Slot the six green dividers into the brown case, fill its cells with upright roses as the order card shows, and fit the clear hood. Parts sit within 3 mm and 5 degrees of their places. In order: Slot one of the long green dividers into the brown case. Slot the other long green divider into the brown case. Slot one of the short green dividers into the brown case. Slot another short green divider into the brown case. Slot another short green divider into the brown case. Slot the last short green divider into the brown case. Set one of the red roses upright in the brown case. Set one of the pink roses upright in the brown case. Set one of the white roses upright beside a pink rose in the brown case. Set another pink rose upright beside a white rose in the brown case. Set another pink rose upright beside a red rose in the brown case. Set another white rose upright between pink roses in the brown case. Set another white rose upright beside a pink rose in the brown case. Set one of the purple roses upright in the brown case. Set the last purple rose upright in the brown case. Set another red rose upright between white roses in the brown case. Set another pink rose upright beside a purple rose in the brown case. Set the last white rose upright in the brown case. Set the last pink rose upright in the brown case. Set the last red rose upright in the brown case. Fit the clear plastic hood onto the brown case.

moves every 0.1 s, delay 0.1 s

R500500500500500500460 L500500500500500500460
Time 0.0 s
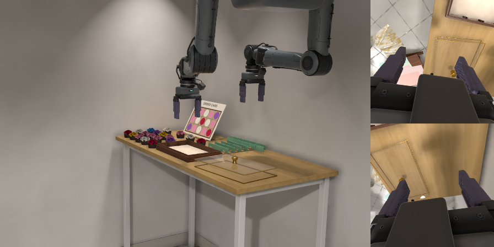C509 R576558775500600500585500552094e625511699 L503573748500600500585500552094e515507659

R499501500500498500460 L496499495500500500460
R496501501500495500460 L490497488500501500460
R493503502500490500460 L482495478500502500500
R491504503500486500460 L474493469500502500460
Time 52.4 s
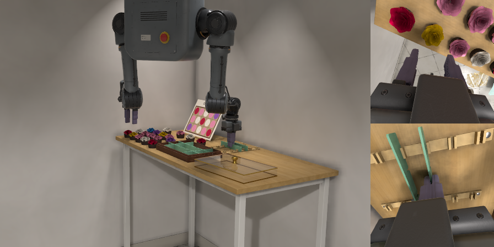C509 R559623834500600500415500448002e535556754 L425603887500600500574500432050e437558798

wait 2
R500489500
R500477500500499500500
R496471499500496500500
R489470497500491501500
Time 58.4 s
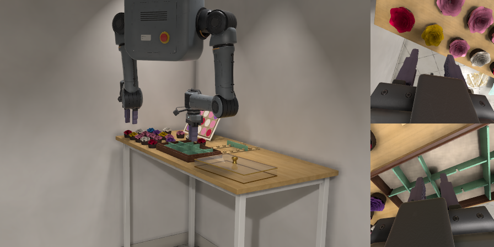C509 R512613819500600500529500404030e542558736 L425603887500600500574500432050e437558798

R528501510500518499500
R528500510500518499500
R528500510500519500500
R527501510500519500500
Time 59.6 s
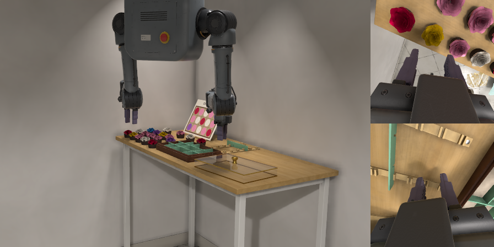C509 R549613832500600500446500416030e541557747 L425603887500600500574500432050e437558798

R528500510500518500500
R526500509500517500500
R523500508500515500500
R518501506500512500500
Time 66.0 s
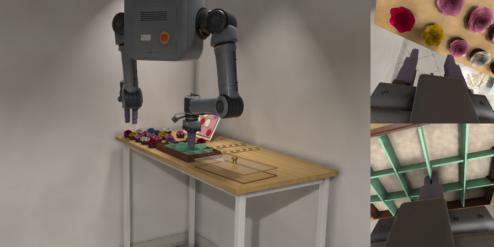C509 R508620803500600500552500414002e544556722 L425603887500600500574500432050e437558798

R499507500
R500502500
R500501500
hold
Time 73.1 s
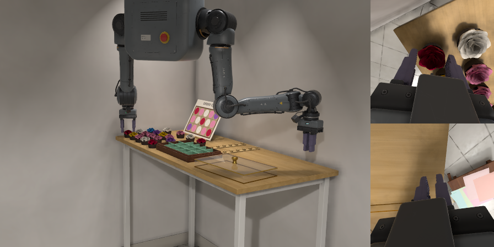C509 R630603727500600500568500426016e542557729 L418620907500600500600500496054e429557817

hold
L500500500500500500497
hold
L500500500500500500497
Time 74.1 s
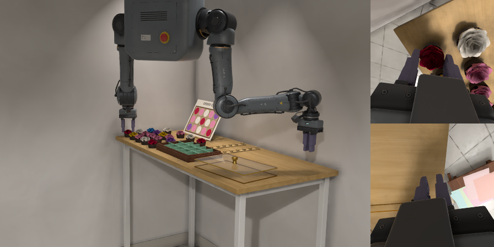C509 R630603727500600500568500426016e542557729 L419619906500600500600500496045e429557817

L507461495500500500497
L519471484500501500500
L532485474499502500497
L539496468499503500497
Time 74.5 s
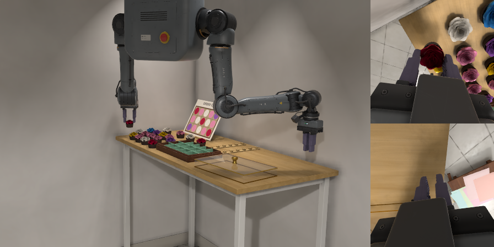C509 R630603727500600500568500426016e542557729 L422604904500600501600500495043e430557813

L540500468500503500497
L540501468500503500497
L541501468500503500497
L540501469500503499497
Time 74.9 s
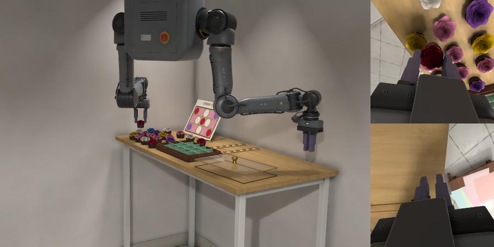C509 R630603727500600500568500426016e542557729 L440603889499600500600501491041e431558800

L540501469499502499497
L540501469499502500497
L540501469500503500497
L539501468500503499497
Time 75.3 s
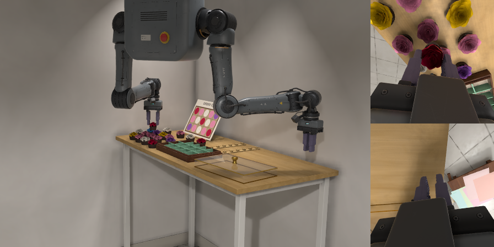C509 R630603727500600500568500426016e542557729 L459603875499600500599501487039e427557791

L540501468500503499497
L540501469500503500497
L540500469499503500497
L540500469499503499497
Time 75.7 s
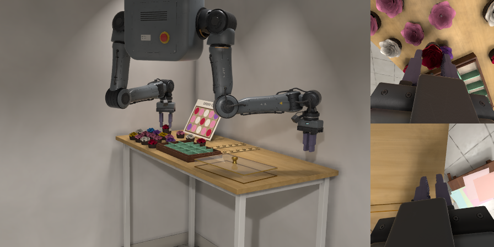C509 R630603727500600500568500426016e542557729 L477604861499600501598501482037e421557790

L539501470500503499497
L535501472500502500497
L529500477500502500497
L522500484499502499497
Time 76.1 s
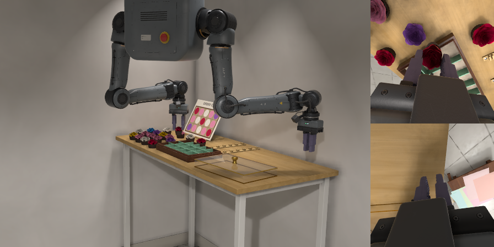C509 R630603727500600500568500426016e542557729 L494604848499600501598501478035e421557795

L515501489499501499497
L510500492500500500497
R500500500 L506500495500500500497
L502500499500501500497
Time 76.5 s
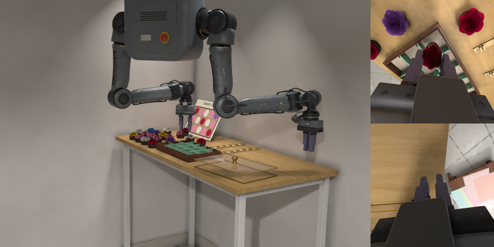C509 R630603727500600500568500426016e542557729 L501604842500600500597500477034e423558797

L501500500500501500497
L500500500500500500497
L500500500500500500497
L500500500500500500497
L500500500500500500497
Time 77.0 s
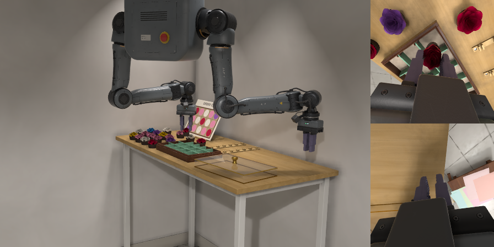C509 R630603727500600500568500426016e542557729 L502604842500600500597500476032e423558797

L500501500500500500497
L499508499500500500497
L499516499500500500497
L499523499500500500497
L499526500500500500497
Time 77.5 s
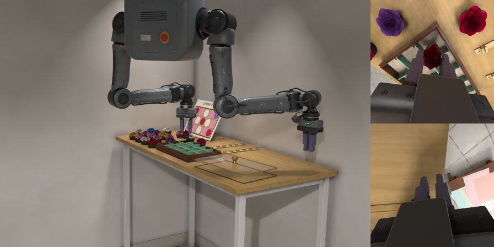C509 R630603727500600500568500426016e542557729 L502609841500600500597500476032e423558797

L500523500500500499497
L500516500500500499497
L500508500500500500497
L500502500500500500497
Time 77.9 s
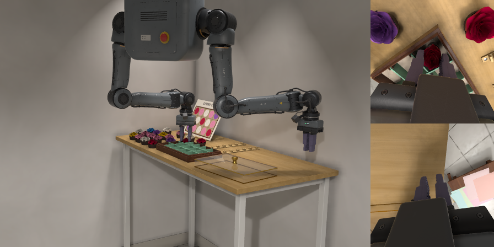C509 R630603727500600500568500426016e542557729 L501618841500600500597500476031e423558796

hold
L500501500500500500497
L500501500500500500529
hold
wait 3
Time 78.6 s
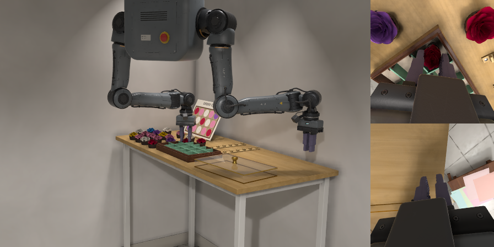C509 R630603727500600500568500426016e542557729 L501618841500600500597500476036e423558796

hold
L501500500
hold
L500498500
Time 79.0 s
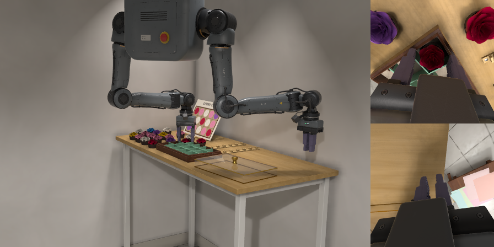C509 R630603727500600500568500426016e542557729 L502618841500600500597500476060e423558796

L500490500
L500483503
L499482515
L497486529
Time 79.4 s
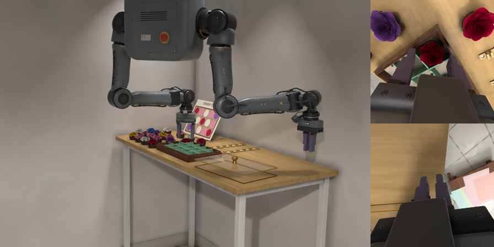C509 R630603727500600500568500426016e542557729 L501613843500600500597500476060e423558796

L496493541
L495499547
L495501550
L494501551
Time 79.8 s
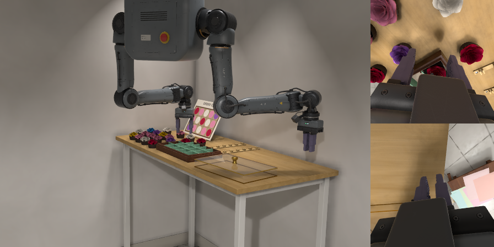C509 R630603727500600500568500426016e542557729 L499611864500600500597500476060e433558802

L494501551
L495501550
L495501550
L495501550
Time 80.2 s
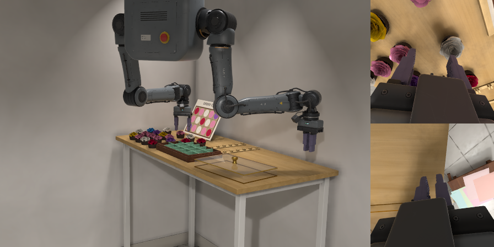C509 R630603727500600500568500426016e542557729 L497611884500600499597500476060e440557811

L495500544
L495500536
L497501527
L498501519
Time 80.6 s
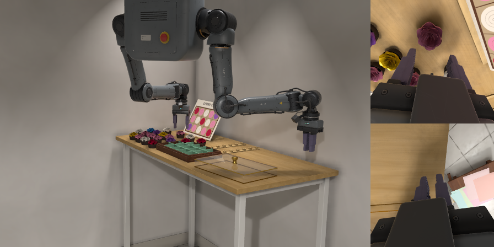C509 R630603727500600500568500426016e542557729 L494612902500600500597500476060e446553824

L499500511
L499500506
L499500503
hold
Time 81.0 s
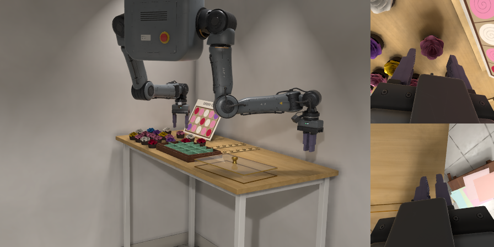C509 R630603727500600500568500426016e542557729 L494612906500600500597500476060e447552829

hold
hold
L500509501500500500497
L500518503
L500519502
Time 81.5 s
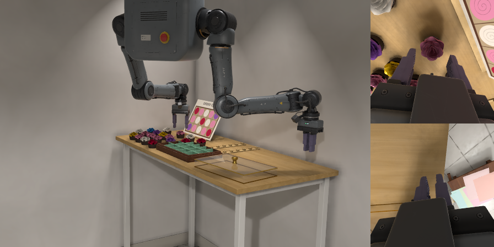C509 R630603727500600500568500426016e542557729 L494613907500600500597500476060e447551829

L500516501
L500510500
L500503500500500500497
hold
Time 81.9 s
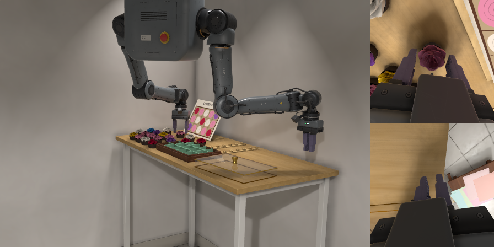C509 R630603727500600500568500426016e542557729 L494620907500600500597500476057e448551831

L500500500500500500497
hold
L500500499500500500497
hold
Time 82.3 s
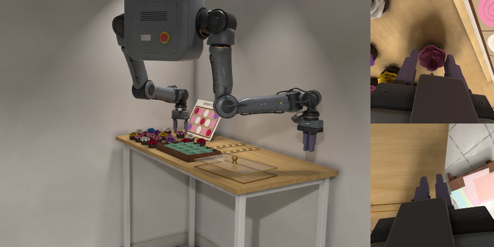C509 R630603727500600500568500426016e542557729 L494620908500600500597500476051e448551831

L500500500500500500497
hold
L500498500500500500497
L500490500500500500497
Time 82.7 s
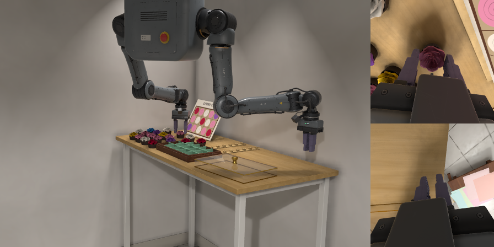C509 R630603727500600500568500426016e542557729 L494620907500600500597500476047e448551831

L500481500500500500497
L501469498500500500497
L502462492500500500497
L504470477500500500497
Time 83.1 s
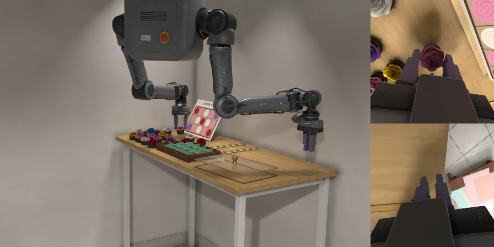C509 R630603727500600500568500426016e542557729 L494612907500600500597500476044e447551829

L507484461500500500497
L509495452499500500497
L509500450499500500497
L509502451500500500497
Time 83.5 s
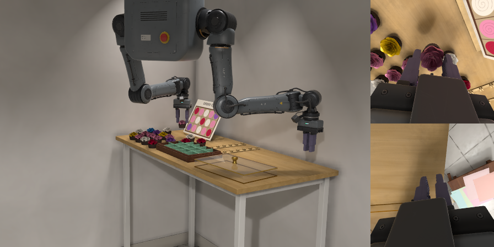C509 R630603726500600500568500426016e542557729 L497603890500600500597500476041e443556815

L509502451500500501497
L509502451499500501497
L509501451499500500497
L510501451500500499497e485502478
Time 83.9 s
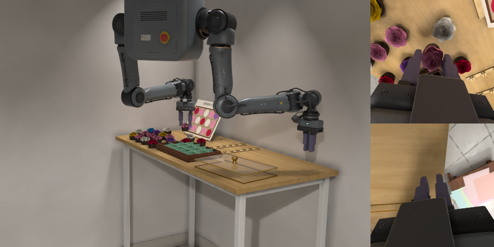C509 R630603727500600500568500426016e542557729 L501603870499600500597501476039e437558807

L510501451500500500497
L509501451499500500497
L509501453499500500497
L508501458500500500497
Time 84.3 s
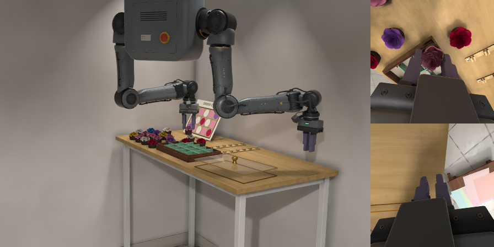C509 R630603727500600500568500426016e542558729 L506604848500600500597500476037e430558800

L506501466500500500497
L505501475499500500497
L504501482499500500497
L502500488500500499497
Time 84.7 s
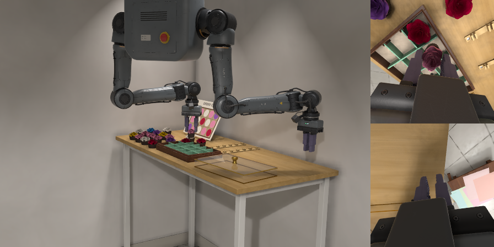C509 R630603727500600500568500426016e542558729 L509604832500600500597500476036e425558798

L501500493500500499497
L500500497500500500497
L501500500500500500497
L500500501500500500497
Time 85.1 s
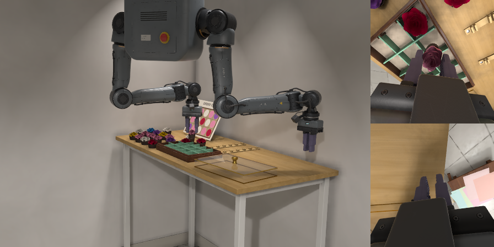C509 R630603727500600500568500426016e542558729 L509604829500600500597500477034e424558798

L500500500500500500497
L500500500500500500497
L500499501500500500497
L500501501500500500497
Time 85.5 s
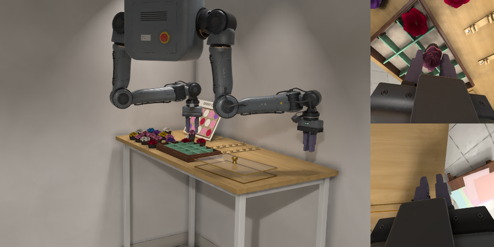C509 R630603727500600500568500426016e542558729 L509604829500600500597500476033e424558798

L501508501500500500497
L501516501500500500497
L501523501500500500497
L500526500500500500497
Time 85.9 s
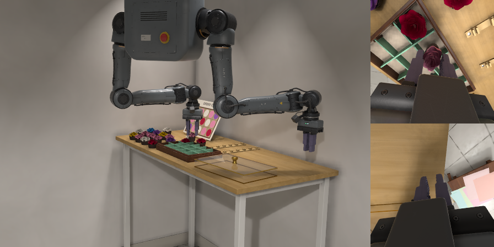C509 R630603727500600500568500426016e542558729 L510609829500600500597500477032e424558798

L500522500500500500497
L499516500500500500497
L500508500500500500497
L500503500500500500497
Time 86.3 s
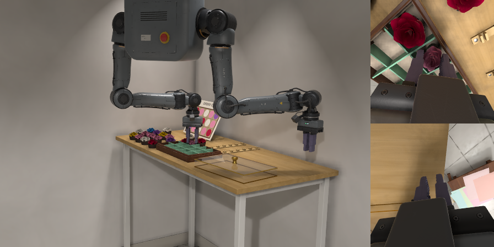C509 R630603727500600500568500426016e542558729 L510618829500600500597500477032e425558799

hold
L500500500500500500497
hold
L500500500500500500529
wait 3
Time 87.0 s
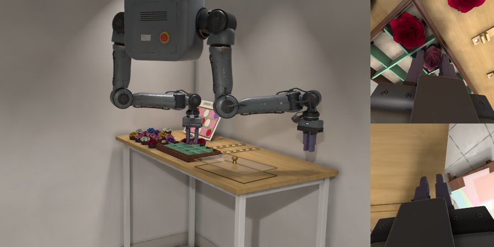C509 R630603727500600500568500426016e542558729 L510618829500600500597500477031e425558799

hold
hold
L500499500
L500490500
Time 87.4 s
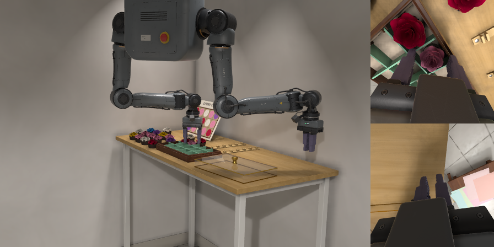C509 R630603727500600500568500426016e542558729 L510618829500600500597500477060e425558799

L499481503
L495482517
L490487532
L486493543
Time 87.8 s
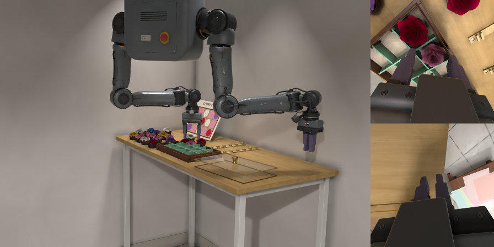C509 R630603726500600500568500426016e542558729 L509612833500600500597500477060e425558798

L483499548
L483501551
L483501552
L483501551
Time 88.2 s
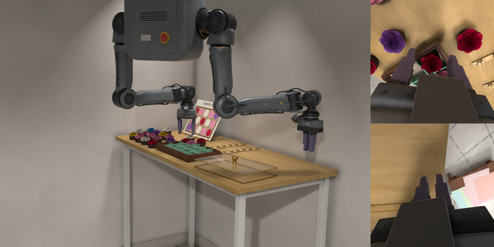C509 R630603727500600500568500426016e542558729 L501610853500600500597500477060e429558799

L483501551
L483501551
L483500551
L483500551
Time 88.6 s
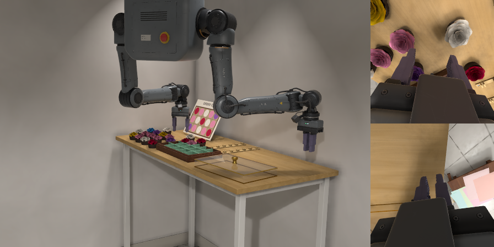C509 R630603727500600500568500426016e542558729 L494611876500600500597500476060e436558806

L482501552
L482501552
L483500551
L483500550
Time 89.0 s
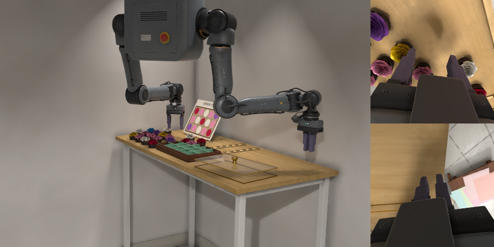C509 R630603727500600500568500426016e542558729 L485612899500600500597500477060e442555820

L483500550
L484500546
L487500540
L490500530
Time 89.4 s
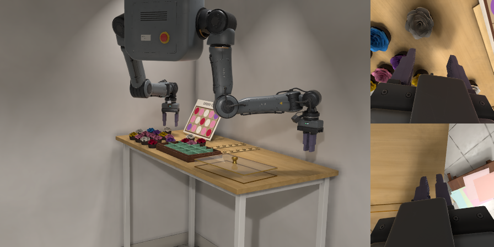C509 R630603727500600500568500426016e542558729 L478612921500600500597500476060e444549837

L493500520
L496501512
L497500507
L499500504
